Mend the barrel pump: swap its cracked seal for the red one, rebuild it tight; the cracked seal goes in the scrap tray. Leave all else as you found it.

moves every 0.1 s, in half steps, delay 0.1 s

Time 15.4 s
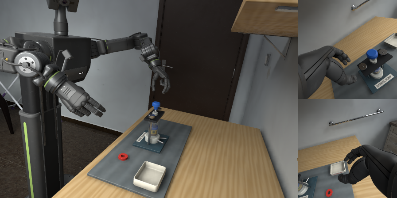C519 R467558390551565556565513425038t513514604i520565605m505564605r492534556l482533550e353521386 L519566482489597478410500544038t513486604i520435605m505435605r492466556l483467550e489516577

R514516521477472508500e533558481
R519512528475468509500e542546484
R523506533475466509500e550538483
R524502535472466510500e552530482
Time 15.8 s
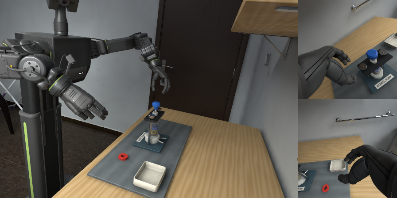C519 R468561392541573555575508434038t513514604i520565605m505564605r492534556l482533550e357531384 L519566482489597478410500544038t513486604i520435605m505435605r492466556l483467550e489516577

R524496535470466509500e555516486 Le499498497
R522492532469466508500e554502488 Le499498497
R519488528468466510500e554494492
R516484524468470510500e549484492 Le499500497
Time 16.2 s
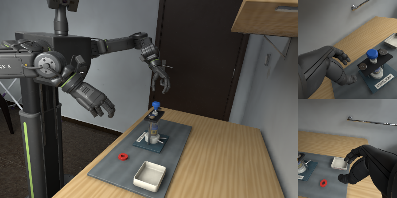C519 R472562397527583550586503448038t513514604i520565605m505564605r492534556l482533550e365535381 L519566482489597478410500544038t513486604i520435605m505435605r492466556l483467550e489515577

R512482520468474510500e543478496
R509480514469476508500e538474497
R506480510471478507500e530474498
R503482506476482508500e528476499
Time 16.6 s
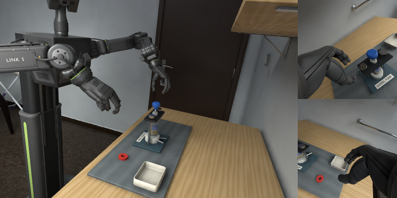C519 R474560400515592537593500462038t513514604i520565605m505564605r492534556l482533550e371532380 L519566482489597478410500544038t513486604i520435605m505435605r492466556l483467550e489515577

R503484504478486507500e525478500
R501486503484490505500e518480500
R499490502486492504500
R499492502
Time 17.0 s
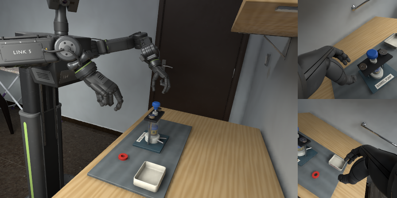C519 R474558400508596527596500471038t513514604i520565605m505564605r492534556l482533550e375528380 L519566482489597478410500544038t513486604i520435605m505435605r492466556l483467550e489515577

hold
hold
hold
R512502524 L497498501501498498500
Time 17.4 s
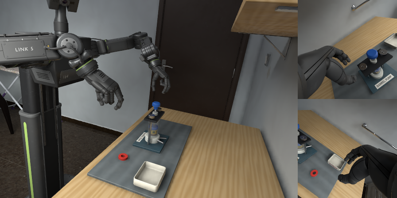C519 R474558400507597523596500473038t513514604i520565605m505564605r492534556l482533550e376527380 L519566482489597478410500544038t513486604i520435605m505435605r492466556l483467550e489515577

R529506547
R547512574
R561516591 L499498502500498500500
R567518601
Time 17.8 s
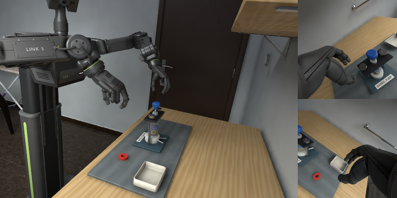C519 R479559407506597523596500473038t513514604i520565605m505564605r492534556l482533550e380526380 L519566482490597479410500544038t513486604i520435605m505435605r492466556l483467550e489515577

R568518606e608476518
R570518607e610476524
R568518606e609478530
R567518605e609484537
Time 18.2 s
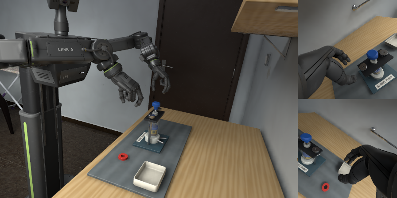C519 R491562423506597523596500473038t513514604i520565605m505564605r492534556l482533550e396523382 L519566482490597478410500543038t513486604i520435605m505435605r492466556l483467550e489514577

R565516600e605490542
R556514586e591494541
R544510571e572496535
R526506545e544498523
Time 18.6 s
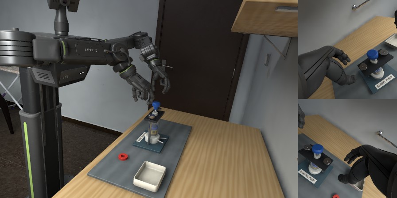C519 R501565438506597523596501473038t513514604i520565605m505564605r492534556l482533550e413520388 L519566482490597478410500543038t513486604i520435605m505435605r492466556l483467550e489515577

R512502524
hold
hold
hold
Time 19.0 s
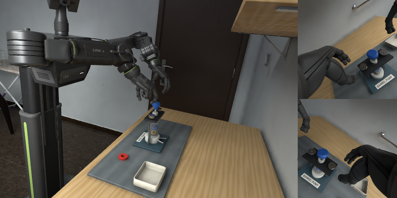C519 R504565442507597523596500473038t513514604i520565605m505564605r492534556l482533550e418520391 L519566482490597478410500543038t513486604i520435605m505435605r492466556l483467550e489515577

hold
hold
hold
R496498498
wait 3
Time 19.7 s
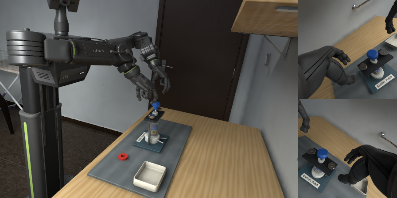C519 R504565442507597524596500473038t513514604i520565605m505564605r492534556l482533550e418520391 L519566482490597478410500543038t513486604i520435605m505435605r492466556l483467550e489515577

hold
R506514510500514500500t500503500i500499500m500499500 L501518485500512500500t500498500i500501500m500501500
R518528518498528499500t500508499i500497500m500496499r500500499l500500499 L504540466500522500500t500493499i500503500m500504499r500500499l500500499
R524542526498540499500t500502500i500499500m500499500l500500501 L506560449500534500500t500498500i500501500m500501500l499500500
R530546529498546499500t500499500l500500501 L509570444500540500500t500501500
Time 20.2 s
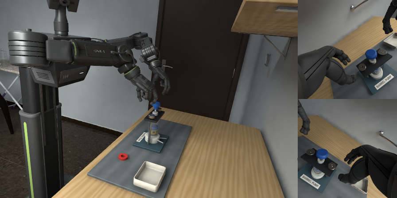C519 R505567443508597523594500467034t513517604i520563605m505563605r492534556l482533550e420520392 L519568480489597479412500547035t513484604i520437605m505437605r492466556l483467550e490516575

R528546528500546500500 L508568455498540499500l500500501
R524546528500546500500e561512548 L504562471498538499500
R517548523500544500500e553502546 L500552487498536499500r500500501
R510550516498542499500e549492548 L498544495498530499500
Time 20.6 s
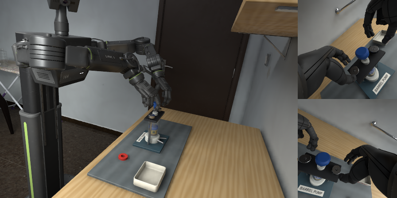C519 R510575447513597520583501445034t513516604i520563605m505563605r492534555l482533550e430522398 L521579472484597482424499565035t513484604i520437605m505437605r492466555l482467550e493523569

R504548509499538497500e540488544 L498530499498520499500
R500544504499532497500e532488537
R499530502498522499500e524492528
Re514496516 L497500501500502500500
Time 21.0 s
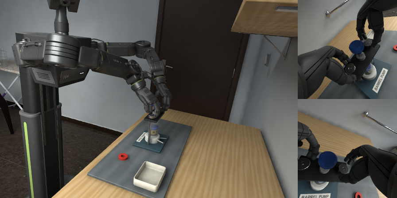C519 R512583449517597517569500428035t513516604i520563605m505563605r492534555l482533550e436521405 L521585472482597484433500575035t513484604i520437605m505437605r492466556l482467550e493527568

hold
hold
hold
hold
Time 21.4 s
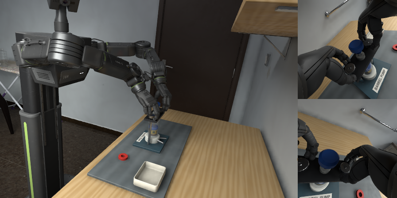C519 R512585449518597515566500425035t513516604i520563605m505563605r492534555l482533550e438520407 L521585472482597484434500575035t513484604i520437605m505437605r492466556l482467550e493527568

Rt500505500i500495500m500495500 Lt500495500i500505500m500506500
Rt500510500i500490500 Lt500490500i500510500m500510500
Rt500504500i500495500m500495500 Lt500494499i500502499m500503499r500500499l500500499
Ri500495500m500495500 Lt500501500i500501500m500501500
Ri500499500m500499500 Lt500496499i500503499m500503499
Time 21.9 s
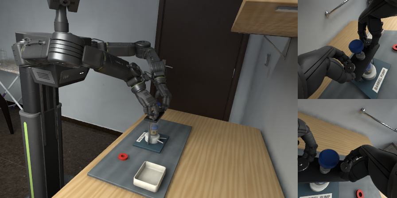C519 R512585449518597515566500425024t513521605i520557605m505558605r492534555l482533550e438520407 L521585472482597484434500575025t513479604i520442605m505443605r492466555l482467550e493527568

Rt501511497i500495498m500496498l500500499 Lt501485497i499509499m499509498r500499498l500500498
Rt502521493i499491497m499492496r500500498l500500498 Lt502476492i499513496m499513495r500500497l501500498
Rt503527490i498487496m499489495 Lt502475491i499513496
R498498499500480500500r500500497l501500498 L496498500501480498500t502475491i498513496m500512495r500500498l501499498
R499496497502446501500t503525491m500491497l501500498 L493498501503446499500r500500498
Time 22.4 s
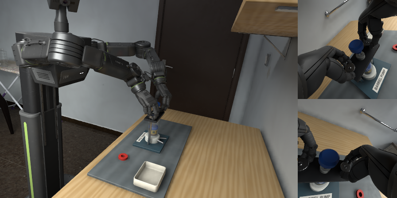C519 R511585449518597515566500425020t513523604i520556605m505555604r492534554l482533549e438520407 L521585472482597484434500575020t513477604i521444605m504446604r492466553l482467548e493527568

R499496497502414501500r500500498e452504450 L493498501500416500500m500511496r500500498l500500498
R499496497503396499500r500500498l500500498 L493498501498396499500i498514496r500500498l500500498
R501498498501386498500i499487496r500500498e456504459 L493498501499386497500
R501498498501384498500 L493498501499382497500t506477491m500512495r500500498l500500498e504486419
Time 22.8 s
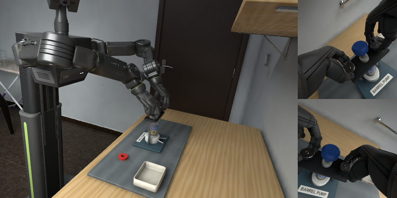C519 R511585449510597521589501453019t513524604i520556605m505555604r492533551l482533547e432521401 L520585472488597480412499547019t510476604i520444605m505446605r492466550l482466545e494525566

R503498499501382498500t502524491i498486495r500501498l500500498 L492498498499382497500e496458392
R504498500502384496500 L492498498499382497500e483432374
R504496500505402496500 L494496499500402496500t508476491r500499499l500499499e477434384
R502496501505436496500 L496496500500434496500
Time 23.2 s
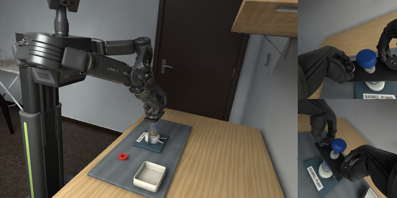C519 R512585449494597522599502516019t512524604i520556605m505556604r492534549l482533544e429523397 L520585472502597476401499485019t510476603i520445605m505446605r492466548l482466544e493520552

Rm500490496r500501499l500501499
hold
Lt508476491r499499499l500499500
hold
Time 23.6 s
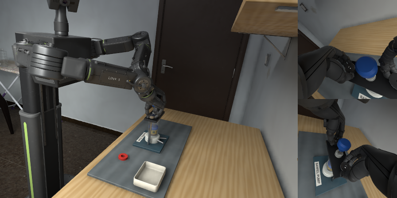C519 R512585449490597522591500542019t513524604i520556605m505555604r492535548l482534543e429528397 L520585472511597478409500458019t511476604i520444605m505446605r492465548l482465543e491515542

Rr499501499l500501499
Rt501512496i499493498m500495498r500501500 L498498499500502500500t504487497i499507498m500506498
R497498501502502501500t500501500i500499500m500499500r500499500l500499500 Lt499500500i500501500m500500501r501500500l500501500e497492494
R497498501504522500500t500499500i500501500m500501500r500499501l500499501 L501496498497522501500t500501500i500499500m500499500e494476511
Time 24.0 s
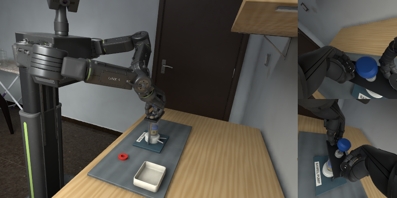C519 R512585449490597522591500542020t513524604i520556605m505555604r492536547l482535543e429529397 L520585472511597478410501457019t511477604i520444605m505446605r491465547l482465543e491514542

R496496498509554500500t500499500i500502500m500502500 L503496499491554500500t500501500i500498500m500498500
R494496495513584500500t500499500i500502500m500502500 L505496503486584501500t501501500i500498500m500498500
R489496490518602500500t500498500i500503500m500503500e481470490 L508498515482604500500t501502500i500497500m500498500
R485498485521612500500t500496500i500504500m500503500r500500502l501499502 L509498525479614500500t501504500i500496500m500496500r500501503l500500502
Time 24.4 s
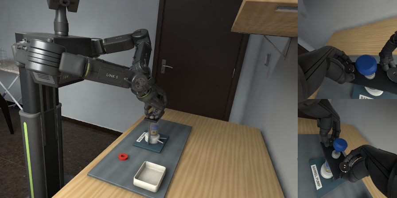C519 R512585448495596527598499520024t512521604i520558605m505557605r492535548l481534543e428524396 L520585471505596473402499478025t510480604i521442606m505443606r492465547l481465543e491512548

R480496483519596499500i500503500m500503500r500499504l501498502 L516498529480596499500t501503500l501501503
R475494482514562496500i500502500r500499503l501499504 L521496525488562498500i499498500r499501506l501502503
R479496498i500501500m501502500 L518496505492530498500t501500500l501501504
R489498521i500499500r500500502 L508498477m500499500l500500503
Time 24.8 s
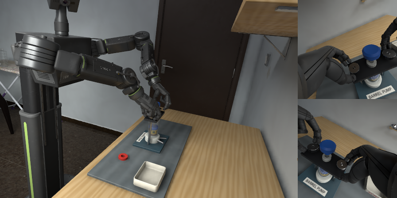C519 R510584446511593534595500469032t512517604i520563605m505561605r492534551l482532546e424524393 L522585475488593466405499531032t512484604i520438606m505439606r492466551l482467546e492515566

R503498542l500500502 L496498455r500500502e506504458
R511498556500502500500i500496500r500500502 L488498446r500500502l500500501e506500446
R522498548r500500502 L472498458l500500501e504498459
R537500524i500494499m500496500l500500501 L456500481t506491500e501498485
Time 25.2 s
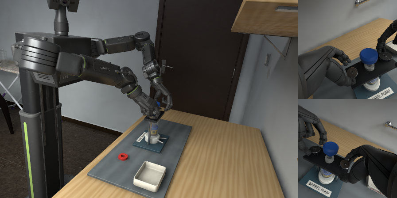C519 R509584450514593535593500464036t512517604i520565606m505565605r492534553l482532549e426524395 L523584470487593465407500536040t508490604i520438606m505438606r491466555l482467549e492515563

R536500492i500499500m500494500r500500502 L457500513t504491500l500500501
R522498466r500500501 L473498538t501497500
R501498451m500499500e482498486 L494498554t499500500
R489498444i500501500m500501500e469494477 L508498558t499502500
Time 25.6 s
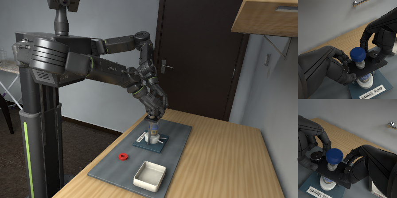C519 R515584451513593535593500464031t512517604i520561605m505561605r492534555l482532550e429524398 L517584469487593465406500535031t514481604i520438606m505437606r491466555l482467550e492515563

R472498454m500501500 L521500545m500505498
R455498478t496508499 L536500521i499505499m500505498
R458498512t497508499 L537500490i499507499m500502500
R476498537t500502500 L523498465m500500501
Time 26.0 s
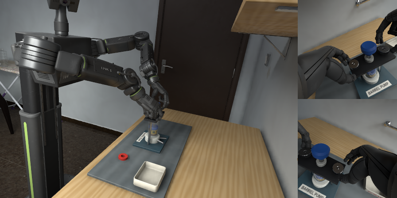C519 R511584444514593535593500464034t513516604i520562605m505562605r492534555l482532550e424524394 L520584476487593465406500535033t513483604i520436606m506439605r491466555l482467550e491515569

R495498552 L504498450i500501500e507498445
R509498559 L490498443i500499500
R522500548i500496499 L473498456
R537500524i500495499e538496531 L456500481t505492500
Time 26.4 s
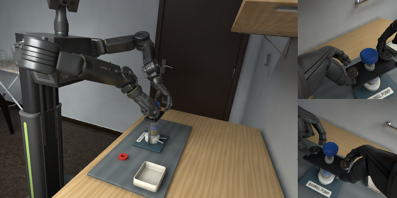C519 R509584450514593535593500464035t512518604i520565606m505565606r492534555l482532550e426524395 L523584470487593465407500535039t508490604i520439605m505439606r491466555l482467550e492514563

R536500492i500499500m500494499 L458500512t504491499
R521498468 L473498538t501497500
R501498451m500499500 L493498553t499500500
R487498443m500501500 L508498558e492496550
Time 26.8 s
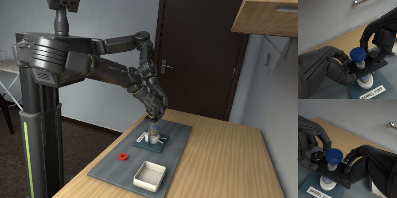C519 R515584451513593535593500464031t513517604i520561605m505561605r492534555l482532550e430524398 L518584469487593465406500535031t514481604i520438605m506438606r491466555l482467550e492515563

R472498454 L521500545m499505498
R455496478t494507499 L536500521t500501500i499505500m499505498
R459498510t496508499 L536500492i499507500
R476498537t499502500 L522498466i500503500m500499500
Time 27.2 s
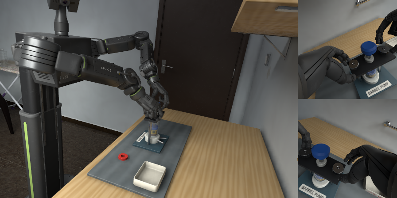C519 R511584444514593535593500464033t513516605i520562605m505562605r492534555l482532550e424524394 L520584476487593465406500535033t512483604i520436605m505439605r491466555l482467550e491514569

R495500552t501500500 L504498450
R509500559e541496530 L491498443i500499500e507500440
R521500550t501499500 L473500456
R537500524i500496499 L454500480t506492500
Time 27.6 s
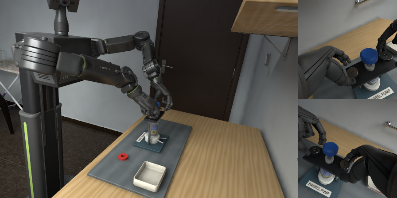C519 R509584450514593535593500464035t512518604i520565606m505565606r492534555l482532550e426524395 L523584470487593465406500535039t508490604i520439605m505438605r491466555l482467550e492514563

R536500492i500499500m501494499 L458500512t504491500
R520498466 L473498538t501497500
R501498451m500499500 L494498554t499500500
R489498444 L508498558m500501500e492496545
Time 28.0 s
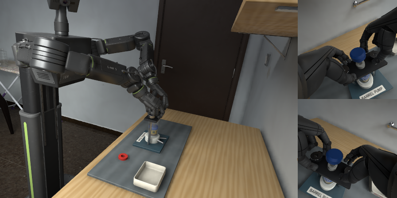C519 R515584451513593535593500464032t513517604i520562605m506561605r492534555l482532550e430524398 L518584469487593465406500535031t514482604i520438605m505437605r491466555l482467550e492514563

R472498454m500501500 L521500545m499505499
R455498478t495508499 L536500521i499505499m499505499
R458498512t497508499e483496489 L537500490i499507499m500502500
R476498537t499502500e508494506 L523498465m501500500
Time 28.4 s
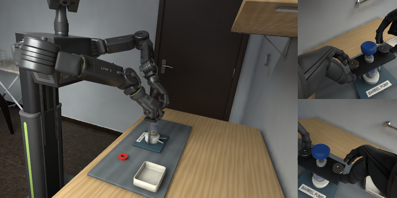C519 R511584444514593535593500464034t513515604i520562605m505562605r492534555l482532550e424524394 L521584476487593465406500535033t513483604i520436606m505438605r491466555l482467550e491514569

R495498552t501500500 L504498450i500501500m500499500
R509498559 L489498444i500499500
R521500550t501499500 L473498456t504497500
R537500524i500496499 L454500480t507492500
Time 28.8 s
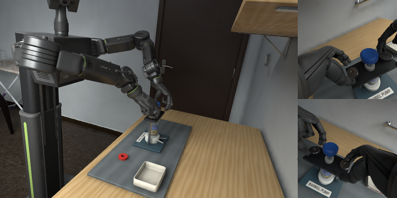C519 R509584450514593535593500464035t512518604i520565606m505565605r492534555l482532550e426524395 L523584470487593465407500536039t507490604i520439605m505438605r491466555l482467550e492514562

R536500492m500494499 L458498512t505491499e498496512
R520498466 L473498538t501497500e495494531
R498498452i500501500m500499500 L498498551t499500500
R481498447 L516498556
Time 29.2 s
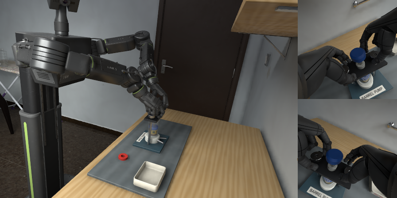C519 R515584451513593535593500464031t513517604i520561605m505561605r492534555l482532550e430524398 L518584469487593465406500535031t514481604i520438605m505437605r491466555l482467550e492514562

R478498452t497503500e467496476 L518500548t499501500m500505499
R483498468t495507499 L513500532
Li499505500m500501500
Rt499501500
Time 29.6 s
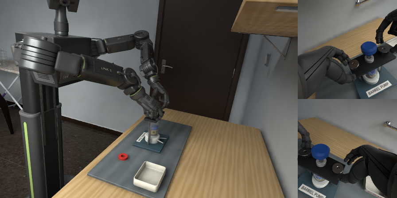C519 R512584444514593535593500464033t513516604i520562605m505561605r492534555l482532550e425524394 L520584477487593465406500535033t513482604i520437605m505439605r491466555l482467550e491513569

Rt501499500 Li500501500
hold
Li500499500
R486498504 L506498497
R471498512 L521498491
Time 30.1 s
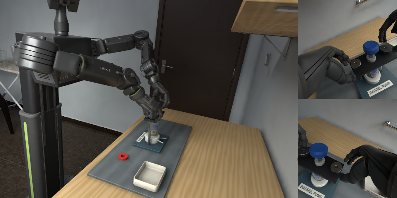C519 R512584443514593535593500464032t513517604i520562605m505561605r492534555l482532550e424524394 L520584477487593465406500535032t513483604i520439605m505439605r491466555l482467550e491513570

R471498525 L523498478e509516475
R483498541 L513498462e511522465
R500498552 L499498450
R509500559 L489500444
